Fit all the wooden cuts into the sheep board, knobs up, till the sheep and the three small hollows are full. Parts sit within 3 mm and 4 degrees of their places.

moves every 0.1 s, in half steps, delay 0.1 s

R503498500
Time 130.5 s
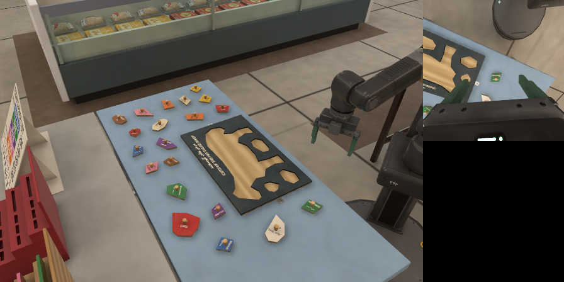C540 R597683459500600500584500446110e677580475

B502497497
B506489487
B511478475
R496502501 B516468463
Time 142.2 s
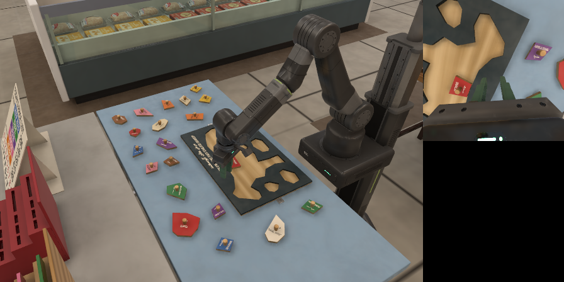C540 R510721462500600500443500418028e574598480

R479500405
R479502407
R480508417
R485514432
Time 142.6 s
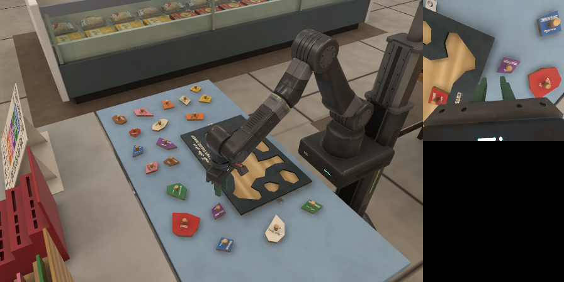C540 R505722442501600500443500418028e571605470

R491520456
R496520479
R499512493
hold
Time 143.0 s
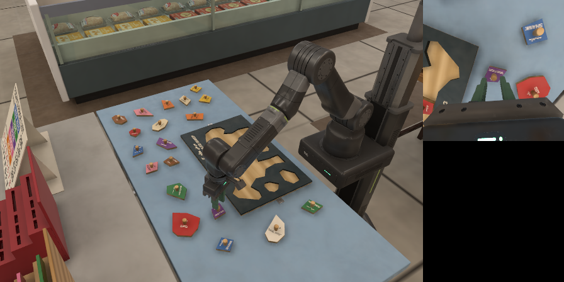C540 R504726435501600500443500418028e569609466

hold
R501498501501500501500
hold
hold
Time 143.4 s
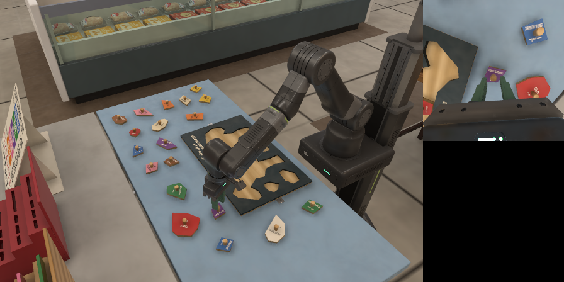C540 R504726435500600501443500418028e570609465

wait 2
R500500503
R501500504
R501498504
hold
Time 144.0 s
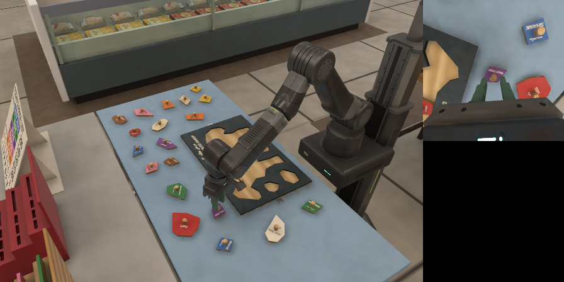C540 R503726436500600501443500418028e569609466

hold
hold
R500518500
R500534500
R500534500
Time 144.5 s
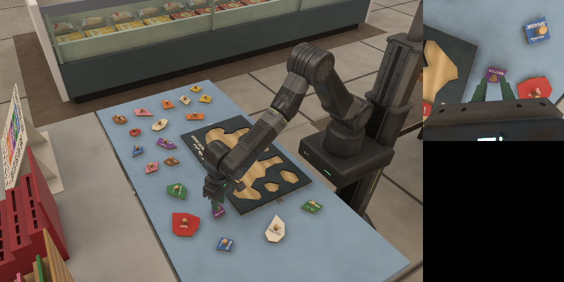C540 R503730435500600501443500418028e568611465

R501522501
hold
R501502501
hold
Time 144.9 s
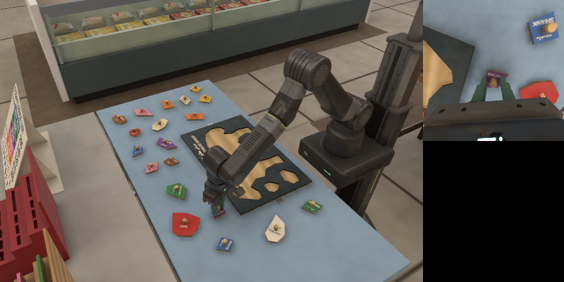C540 R503733436500600501443500418028e567613464

R501498501499500499472
R501498501
hold
hold
hold
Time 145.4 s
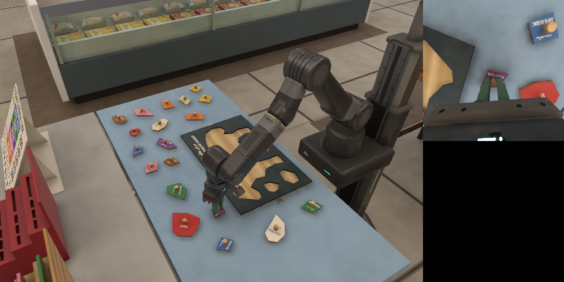C540 R503733436501600500443500418013e567613464

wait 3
R501476501
R504454507501498501500
R512440533499488501500
R519440561500478500500
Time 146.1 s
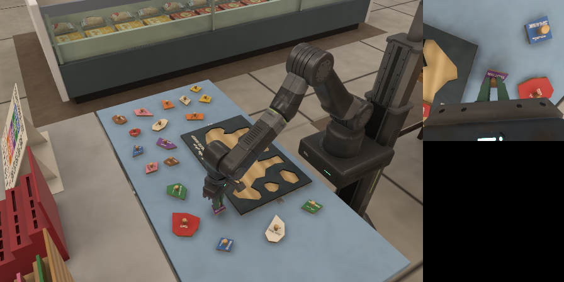C540 R504725438500600500447500415013e570607468

R524450584500470500500
R530468596501466499500
R532482601501464499500
R531490603500462500500
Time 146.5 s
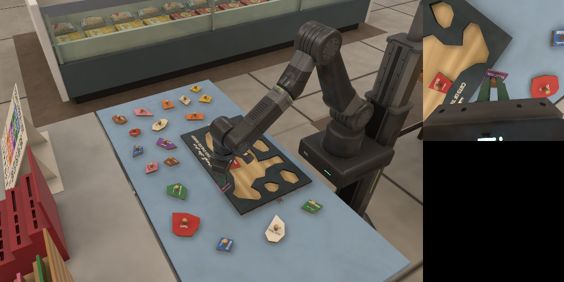C540 R510717458500600500469500405013e576597480

R531496603500462500500
R532498601501464499500
R532498601503464500500
R532498601503462500500
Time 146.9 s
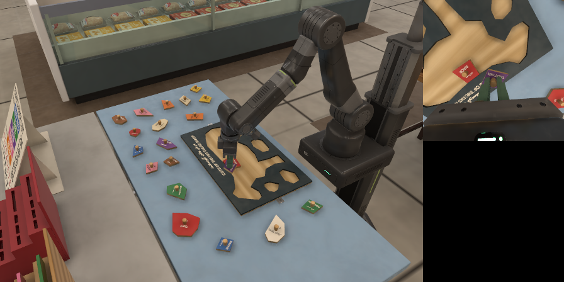C540 R516717480500600500497500400013e580591491

R532498601500462500500
R532498601500462500500
R532498601501462499500
R532498601503462500500
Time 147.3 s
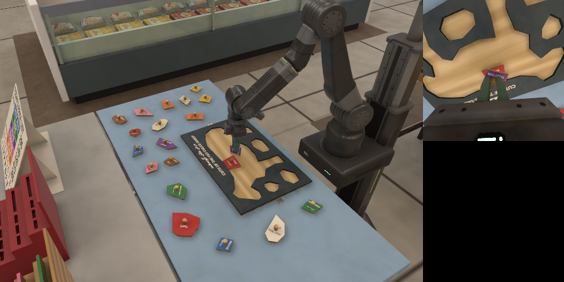C540 R522717500500600500522500402013e582588499

R532498601501464501500
R532498601500464500500
R532500601501462499500
R532502601503462500500
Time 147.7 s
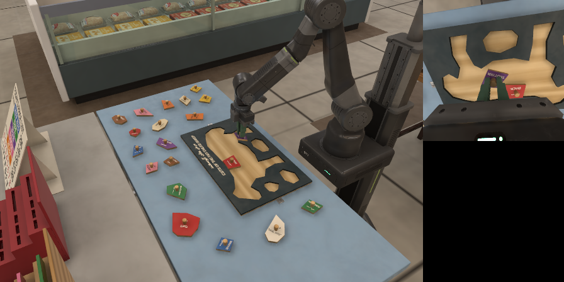C540 R529717522500600499548499412013e585586509

R532506601503464500500
R530512596501464499500
R525528579501470499500
R517542556501480501500
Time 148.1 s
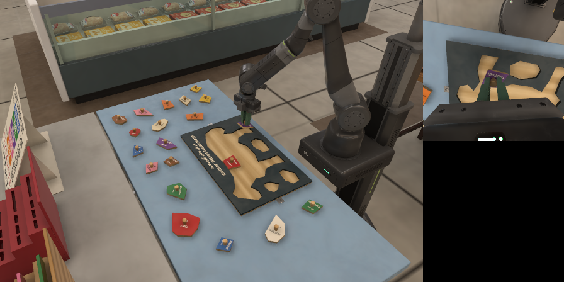C540 R536720545500600500572500430013e584587521

R510542529501490501500
R504534507501496499500
R501518499
hold
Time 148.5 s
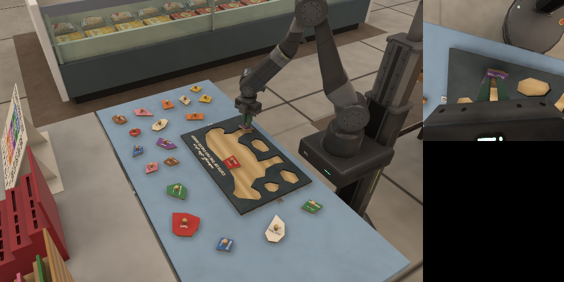C540 R537728549501600501575500434013e578590524

R501500499
hold
hold
hold
hold
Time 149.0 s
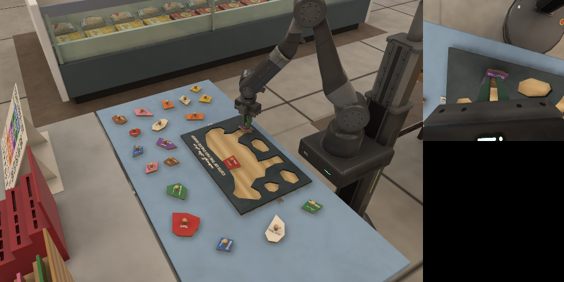C540 R537728549501600501575500434013e578590524

R503498497
hold
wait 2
R501502499
R501506499
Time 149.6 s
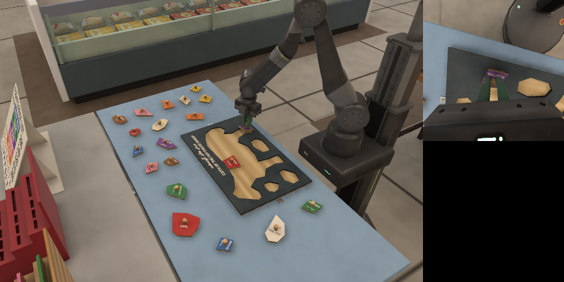C540 R537728549501600501575500434013e578590524

R501510499
R500512500
R500512500
R501510499
